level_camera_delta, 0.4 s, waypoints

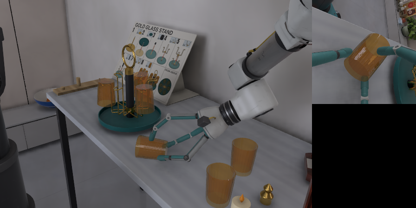R 14 444 685, -80 58 16, -11 -41 91, 55, tips 0 -30 199, 29 17 198, -33 21 199. Base. Camera 482, 0 41 91, 100 -1 0

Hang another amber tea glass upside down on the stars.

R500487500500500499483t500515496i480489495m522487495 B500500500
